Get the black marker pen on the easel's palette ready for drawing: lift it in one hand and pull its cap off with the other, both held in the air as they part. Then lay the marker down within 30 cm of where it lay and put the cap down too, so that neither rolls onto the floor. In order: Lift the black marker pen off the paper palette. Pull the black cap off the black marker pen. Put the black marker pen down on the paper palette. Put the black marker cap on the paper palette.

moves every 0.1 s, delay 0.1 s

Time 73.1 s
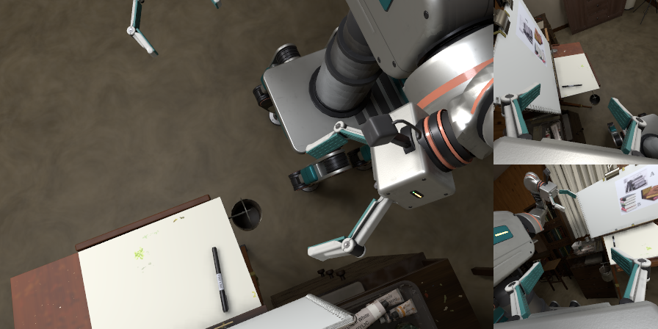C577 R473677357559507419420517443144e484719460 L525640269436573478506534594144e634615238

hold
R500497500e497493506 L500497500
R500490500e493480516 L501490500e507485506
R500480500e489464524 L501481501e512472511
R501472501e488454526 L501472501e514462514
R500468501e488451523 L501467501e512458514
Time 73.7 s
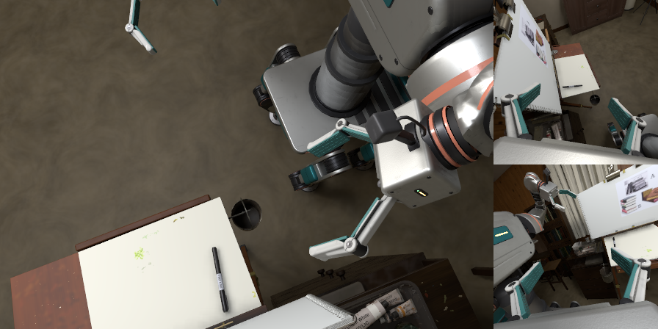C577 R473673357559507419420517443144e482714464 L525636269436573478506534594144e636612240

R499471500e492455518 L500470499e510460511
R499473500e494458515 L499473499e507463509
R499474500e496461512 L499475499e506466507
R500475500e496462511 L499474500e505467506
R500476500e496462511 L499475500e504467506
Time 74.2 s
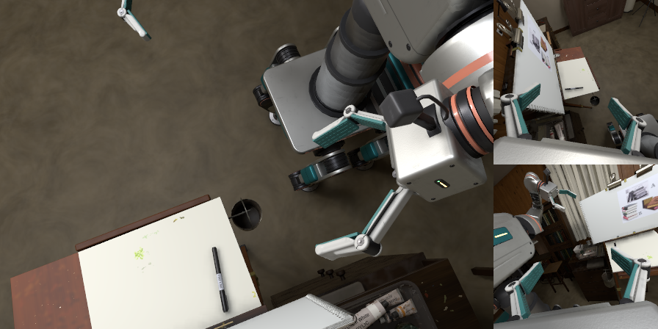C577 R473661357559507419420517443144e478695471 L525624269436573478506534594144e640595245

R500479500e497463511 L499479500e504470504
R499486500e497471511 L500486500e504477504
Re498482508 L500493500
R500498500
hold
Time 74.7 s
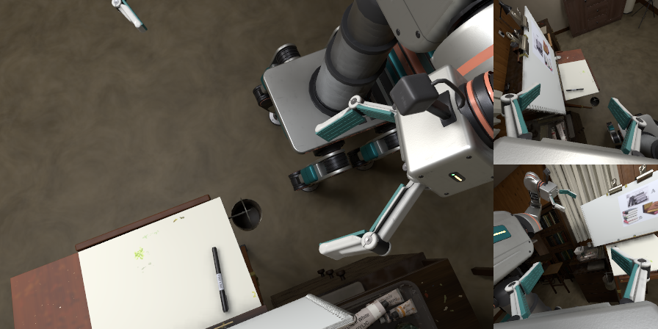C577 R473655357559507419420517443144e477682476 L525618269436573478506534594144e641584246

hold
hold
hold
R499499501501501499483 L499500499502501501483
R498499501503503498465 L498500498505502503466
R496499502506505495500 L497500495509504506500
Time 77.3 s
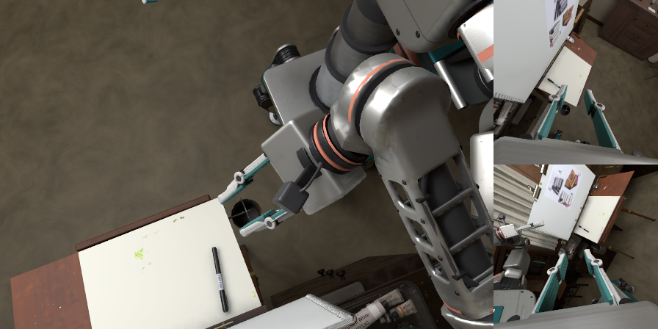C577 R463653363523544413432572518040e472663491 L500643266446579471441489580042e582628224

R493498505513511490500e490481497 L493519503497476501500e471460509
R494499505513511490500 L494519503496476503500e474453511
R494499505513510490500 L496520503496477505500e475450515
R494499505513510490500 L496521503495477506500e473450517
R493498505513510490500 L497524502496478508500e471453522
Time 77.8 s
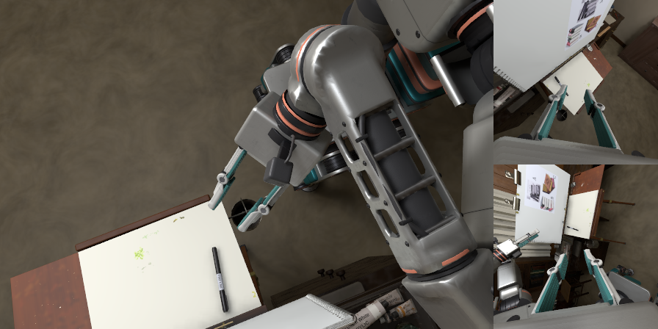C577 R460652365517556419447575540040e468656490 L497650268456575451418490557042e570612227

R493499505513511490500 L497526502495478510500e467454526
R493499505513511490500 L497530502495480512500e464458531
R494499505513511490500 L497533503495481514500e459461537
R494498505512510491500 L495540502495483516500e453466543
R494499504512510491500 L494547501495484517500e446473551
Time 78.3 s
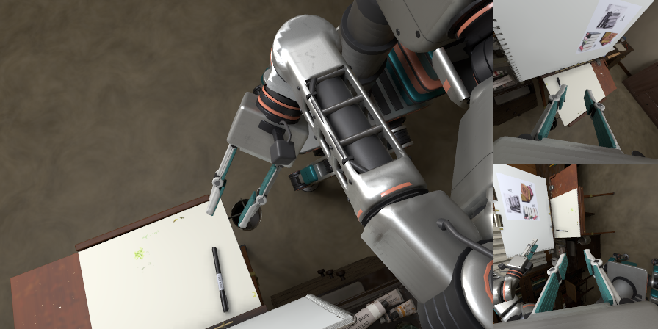C577 R458652367515568428465572560040e464649487 L495662269462565434408479532042e556594238

R495499504510508493500 L491555500496487515500e442486555
R497500503507506495500 L489560499497488513500e441503554
R498499502504504497500 L486564496498490508500e448522543
L484565494499490503500e457538529
L483564490500489496500e468546515
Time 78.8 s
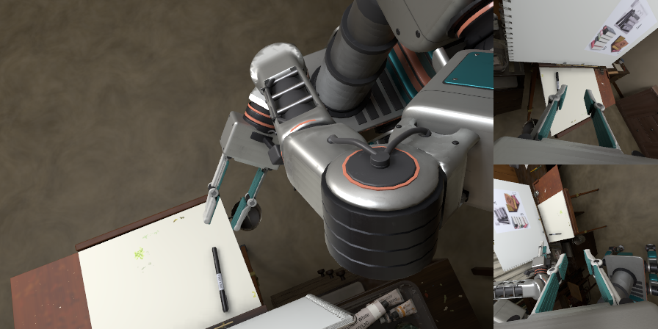C577 R456651369514574434477567571040e461644484 L491685269465553423408464518042e532590259

L483561488501488491500
L486553485502487487500
L488544485503486484500
L490533485503485483500
L492524487504484483500
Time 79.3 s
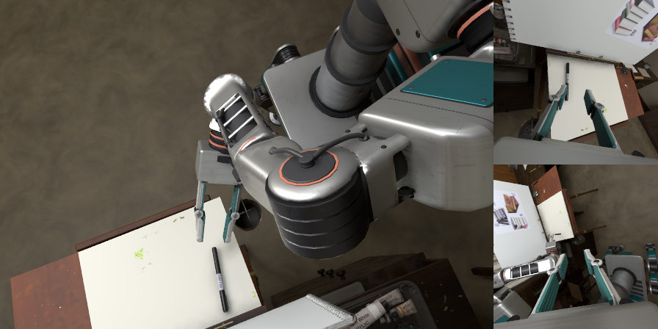C577 R456651368514574435477567571040e461643484 L485707263488557419402478500042e521608264

L494516489503484483500
L496509491503485484500
L497505495503488487500
L498503497502491491500
L499502499502495495500
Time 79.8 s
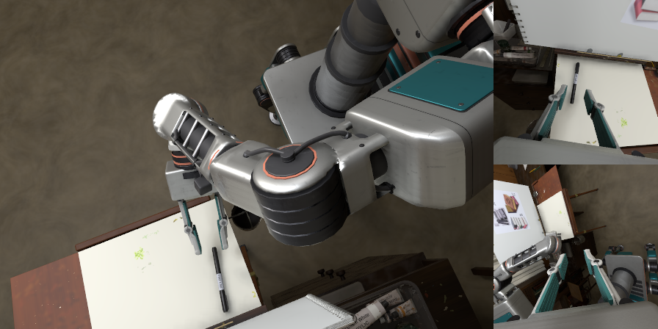C577 R456651368514574435477567571040e461643484 L483713259517560422402501479042e518617267

hold
hold
hold
hold
L500504497
L501509493500500500483
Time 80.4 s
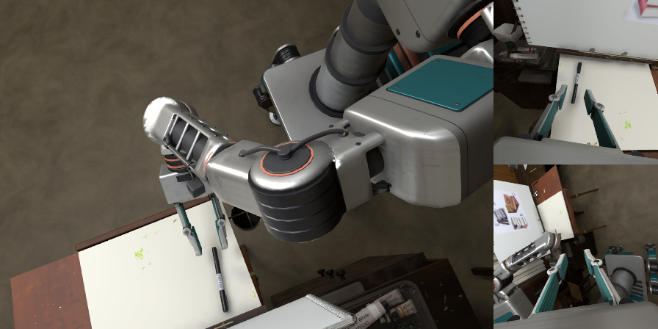C577 R456651368514574435477567571040e461644484 L483713259522560423403504476042e517618268

L503519488
L503526485
L504529485
L503526486500500501500
L503520490
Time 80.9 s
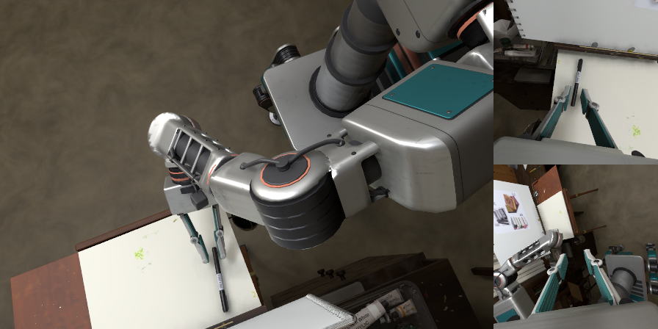C577 R456651368514574435477567571040e461644484 L484721254522560423403504475025e518623267

L502513493
hold
L500503499
hold
L500501500500500500490
L500501500500500500490
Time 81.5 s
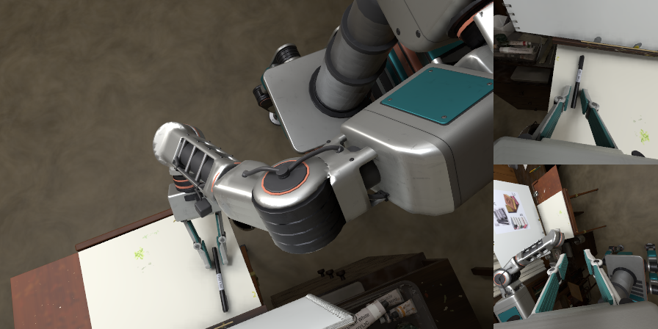C577 R456651369514574435477567571040e461643484 L484725252521560423403503475025e518627265

L500501500500500500490
L500501500500500500485
hold
hold
hold
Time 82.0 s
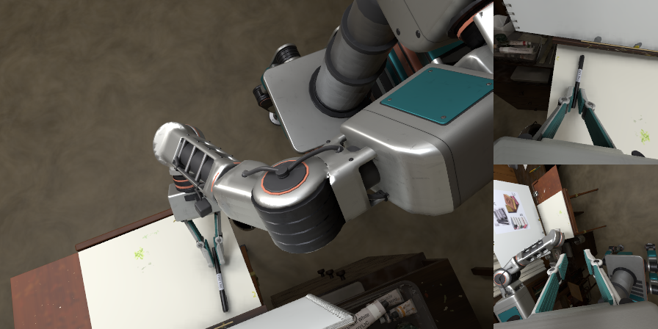C577 R456651368514574435477567571040e461644484 L484726252522560423403503475010e518627266

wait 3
R500501499 L499494503
L498486507
R500503498 L495473516501502500500
R501503497 L494463526501504500500
R501504497 L495457536502509500500
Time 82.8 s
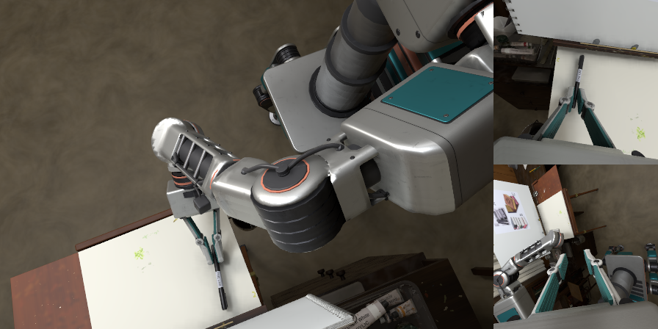C577 R456652368514574435477567571040e461644483 L484722254521561423403503476009e518624266

R501505496 L496457544502513500500
R501505496 L499461549503517500500
R502505496 L501467552504520500500
R501505496 L502471554504522500500
R501505496 L503474554504524499500
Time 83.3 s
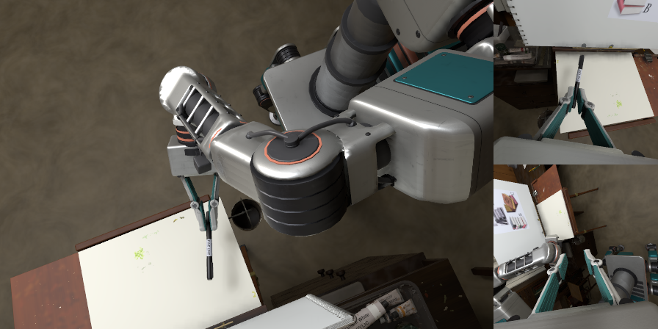C577 R456654367514574435477567571040e461645482 L482706271506564423400503495009e517610270

R501505496 L503476555505524499500
R501505497 L503476554505524500500
R501505496 L503476554505524500500
R502505496 L503476554505524500500
R502505496 L503477555505524500500
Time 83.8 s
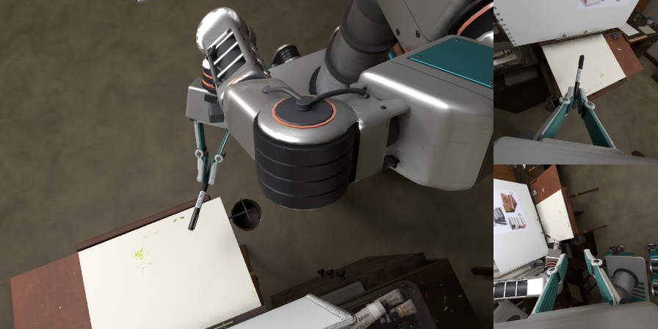C577 R457656365514574435477567571040e461646482 L483696293481569430404502529009e517599276

R501505496 L503477555505524500500
R501505496 L503477555505524500500
R501505496 L503476554505524500500
R501505496 L504476555505524500500
R501505496 L504476555505524500500
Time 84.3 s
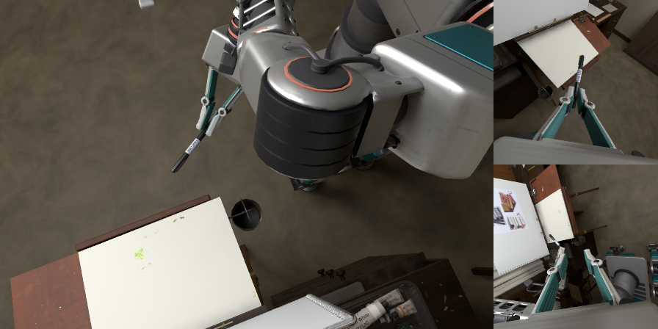C577 R457658363514574435477567571040e461647480 L484686315459573445419499559009e517591282

R501505496 L504476555505525500500
R501505496 L504476555505525500500
R501505496 L504476555505525501500
R501505496 L504477555505524501500
R501505496 L504477554505524501500
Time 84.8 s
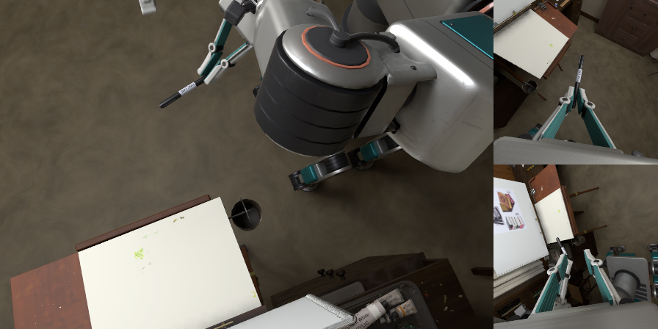C577 R458660362514574435477567571040e461648479 L485676338443576467444494583009e518586286

R501504496 L503478551504522500500
R501504497 L503482541504519500500
R501503498 L502487530503514500500
L501492518
hold
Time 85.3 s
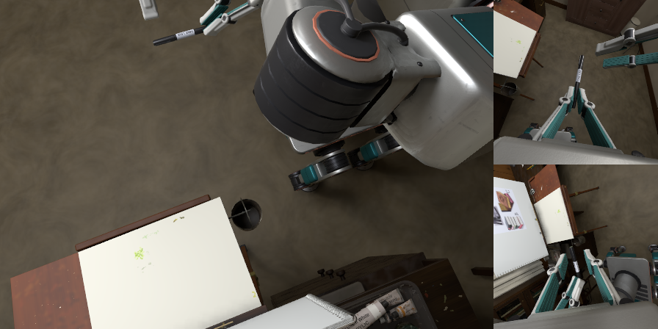C577 R458661360514574434477567571040e461649479 L486668357437576488469489595009e519584288

hold
hold
hold
R501503497
R502507493
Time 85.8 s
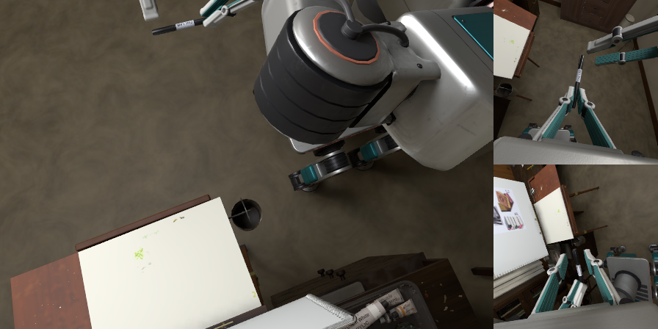C577 R458662360514574435477567571040e461649478 L486667359436576491472488595009e519584288

R503514487
R504520481500500499488
R504523479
R504522479500500500500
R504518484
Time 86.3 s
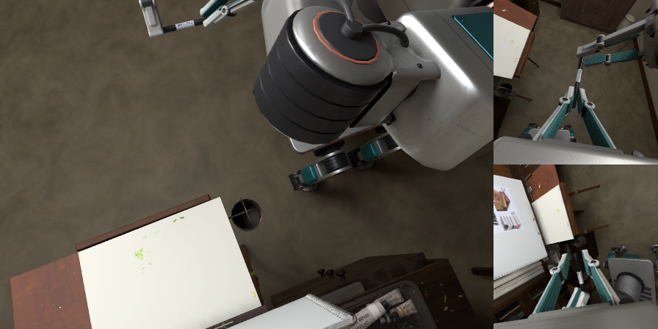C577 R460668354515574435478567571028e460652474 L486667359436576491472488595009e519584288

R503513488
hold
hold
hold
R500500500500500500472
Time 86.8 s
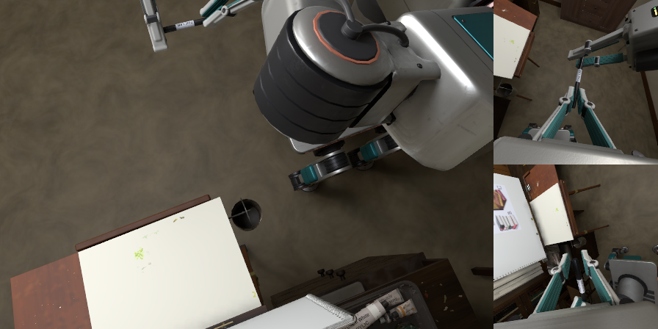C577 R461672351514574435477567571028e460655471 L486667359436576491472488595009e519584288

hold
R500500500
hold
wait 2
R498500499 L503500500
R495500498 L505501501
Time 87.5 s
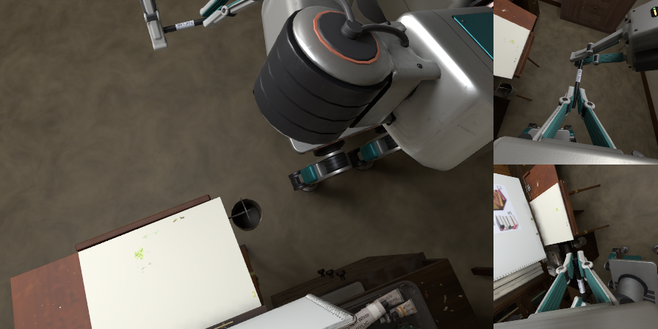C577 R461672350514574435478567571011e460655471 L486667359436576491472488595009e519584288

R491500498 L509501502
R487499497 L513501504
R488499497 L512500504
R488499497 L512500503
R490500497 L510500503
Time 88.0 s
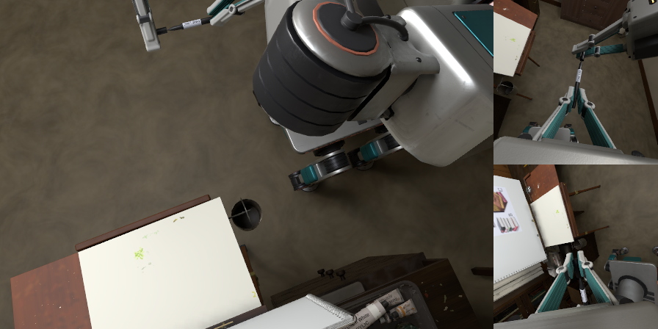C577 R457672349514574435477567571011e460655470 L490668360436576491472488595009e519583290

R493500498 L507500502
R496500499
hold
L501500500
hold
hold
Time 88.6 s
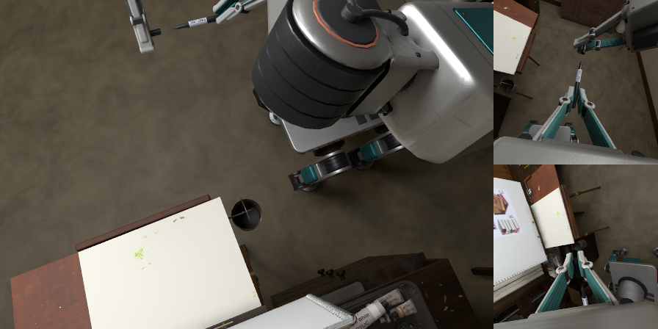C577 R455672349514574435477567571011e459654469 L492668361436576491472488595009e518583291

L499503495500498500500
L497506488499494500500
L493511476498489500500
L490516465497484500500
L488519457496479500500
L487521453496477500500
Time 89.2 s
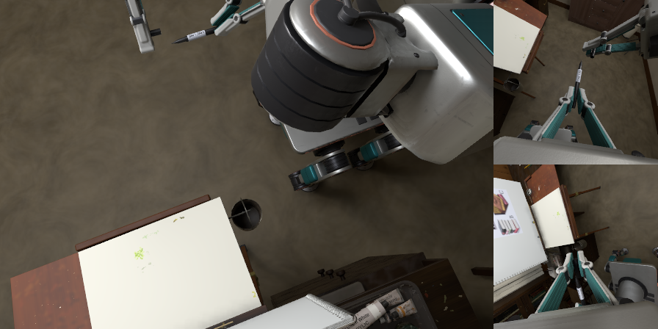C577 R455672349514574435477567571011e459654469 L491671354438576484463490592009e518584290

L486522451496476500500
L487523450496476500500
L487523450495475500500
L487523450495475500500
L487522450495476500500
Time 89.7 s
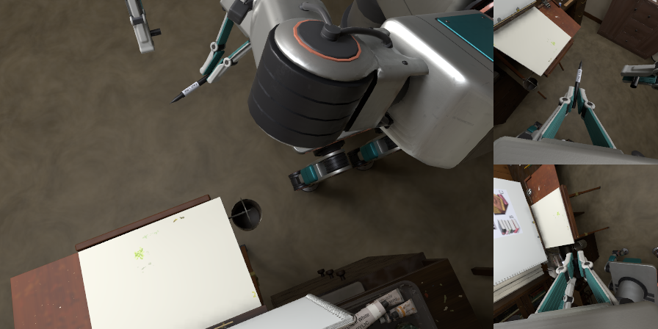C577 R455672349514574435477567571011e459654469 L485680335447575460435494576009e517588288

L487522450496476500500
L487522450496476500500
L488523450496476500500
L488523451495476500500
L488523451495476501500
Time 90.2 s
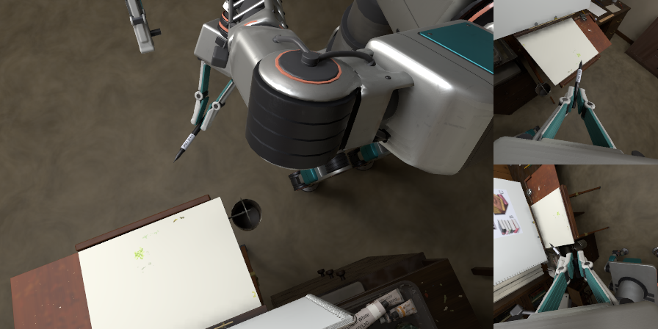C577 R455672349514574435477567571011e459654469 L480689314465572441413499550009e515595284

L488522451495476501500
L487522451496476500500
L487522451496476500500
L488523451496476500500
L488523451496476500500
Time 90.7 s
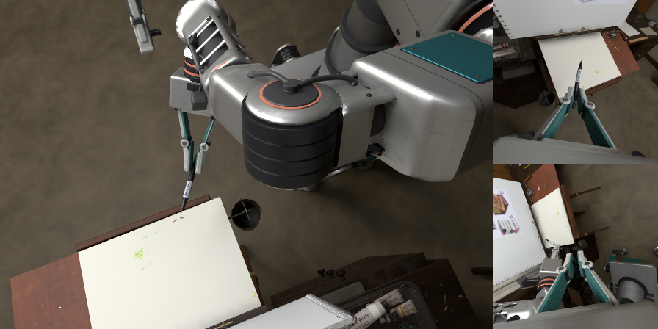C577 R455672349514574435477567571011e459654469 L475698295488568428402501517009e514604281

L488523451496476500500
L488523451496477501500
L488525452495477501500
L489529453496479501500
L491533456496481500500
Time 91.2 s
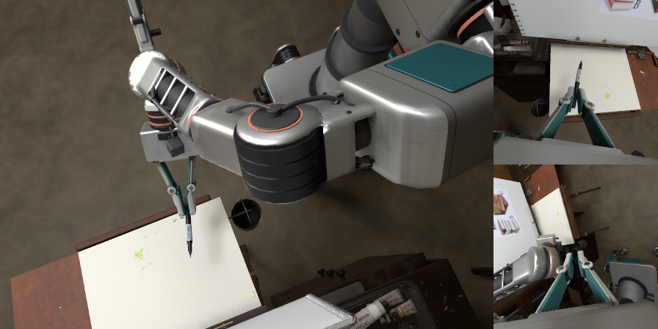C577 R455672349514574435477567571011e459654469 L471708275514564424401501483009e512615279

L495538462497486500500
L499541469498490501500
L501539478
L502534486
L502524492
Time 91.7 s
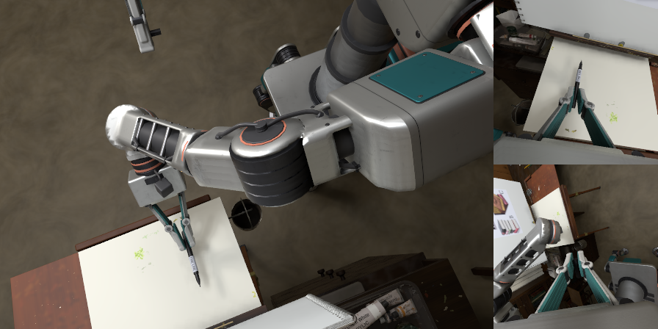C577 R455672349514574435477567571011e459654469 L469722260530561426407501463009e511632280

L501515496500500500518
hold
hold
hold
L500502499
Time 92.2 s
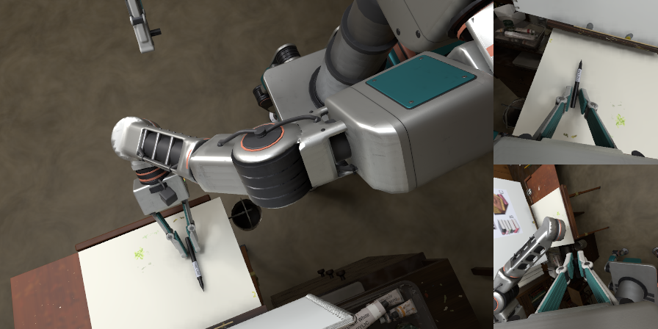C577 R455672349514574435477567571011e459654469 L469728258530561426407500463027e511637281

hold
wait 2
L500495501
L499487504500501500500
L498472510501503500500
L498460518502505500500
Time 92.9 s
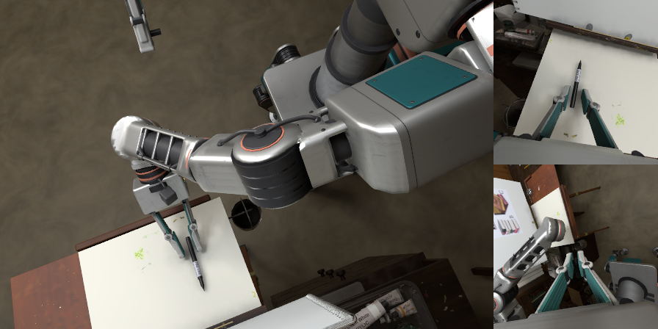C577 R455672349514574435477567571011e459654469 L469727258530561426407500463027e511636280

L498454526503509499500
L500454533505513499505
L501460539506518498500
L502465542507520498500
L503470544507522497500
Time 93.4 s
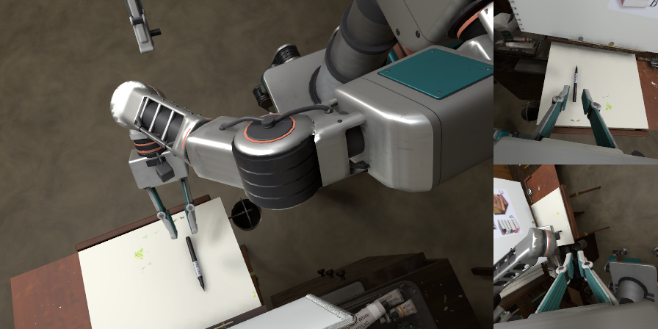C577 R455672349514574435477567571011e459654469 L468711268519564426403502477032e512619278

L503472544507522497500
L504474544507522498500
L504474544508522498500
L504474544508522498500
L504474544508522497500
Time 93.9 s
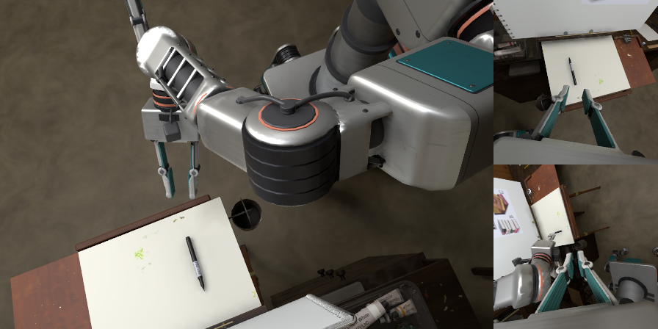C577 R455672349514574435477567571011e459654469 L470699286498571430400505508032e515606277

L504475544508523497500
L504474545508523498500
L504474545508523498500
L504474545508522498500
L504475545508522498500
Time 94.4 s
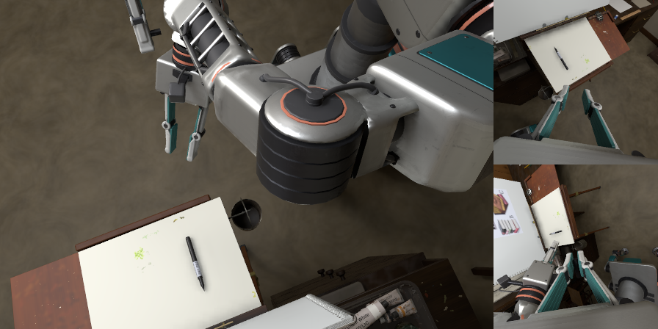C577 R455672349514574435477567571011e459654469 L471689305479579442409505540032e518596276

L504475545508523498500
L504474544508523498500
L504474544508523498500
L504474545508523498500
L504474545508523498500
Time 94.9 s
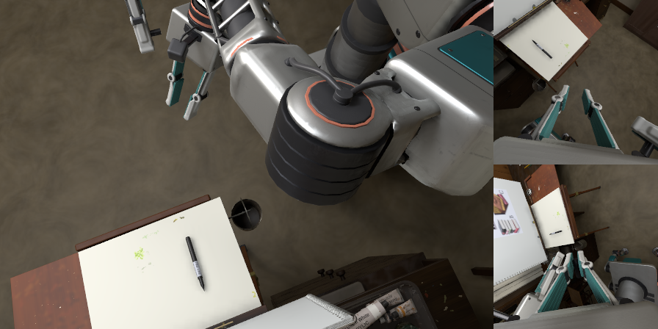C577 R455672349514574435477567571011e459654469 L472678323466585460426502567032e521591275

L504474545508523498500
L504474545508523498500
L504475545508523498500
L503475544508522498500
L497479539507520498500
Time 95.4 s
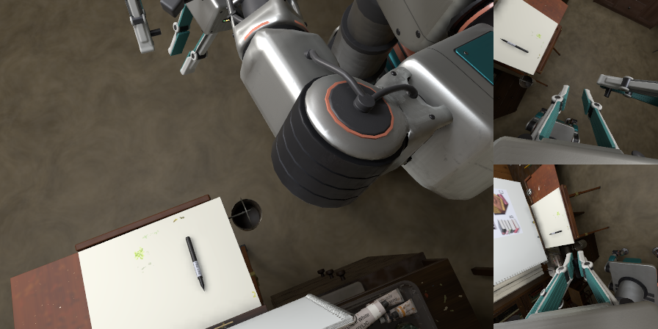C577 R455672349514574435477567571011e459654469 L474668341458589482451495587032e523588274

L491483532506518498500
L487490521505513499500
L485496511503508500500
L489499505502504500500
hold
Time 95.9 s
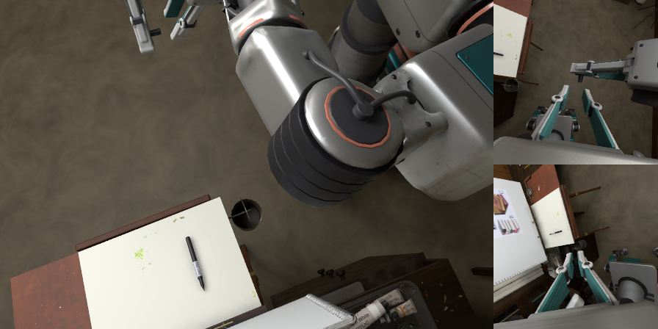C577 R455672349514574435477567571011e459654469 L470662353458591498472489595032e522590274

hold
hold
hold
L496503499
L491506499500500500493
L486511499
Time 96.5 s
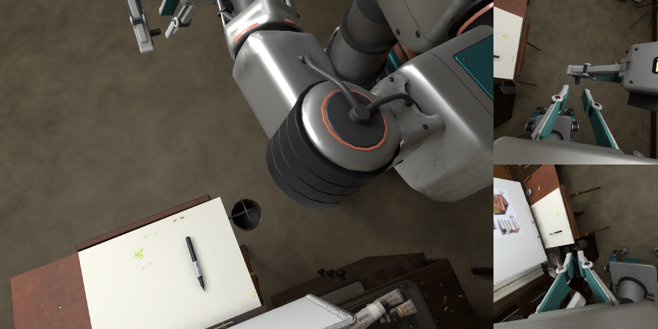C577 R455672349514574435477567571011e459654469 L469662353458591500473488596032e521591274

L483514499
L485513499
L490511499
hold
L498503500
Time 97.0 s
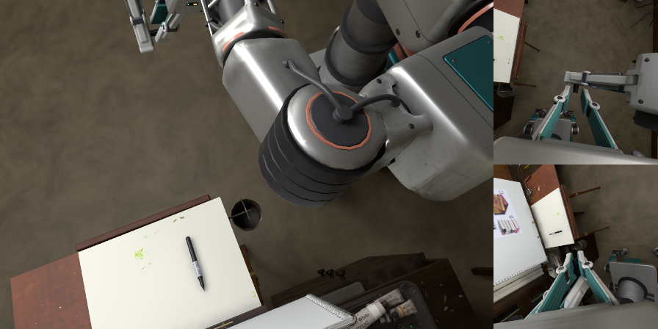C577 R455672349514574435477567571011e459654469 L463666353458591499473488596025e519594275

hold
L499500500500500500475
hold
hold
hold
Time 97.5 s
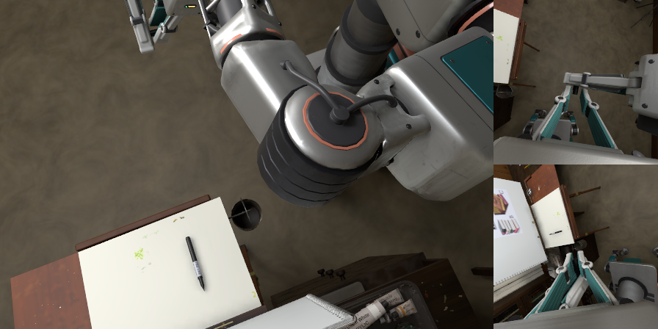C577 R455672349514574435477567571011e459654469 L463667353458591499473488596015e519595275

hold
hold
R500501499500500500525
hold
hold
hold
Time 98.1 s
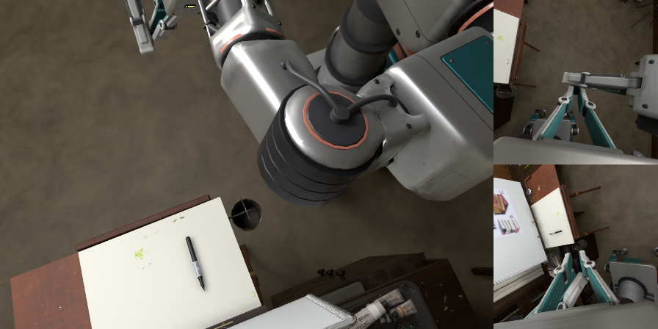C577 R455672349514574435477567571029e459654469 L462667353458591499473488596012e519595275

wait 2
R500497502 L503500500
R499493506 L507500501
R498485513 L513502500500498500500
R498477522 L518505497499496500500
R501470530500500500534 L518509488498491500500
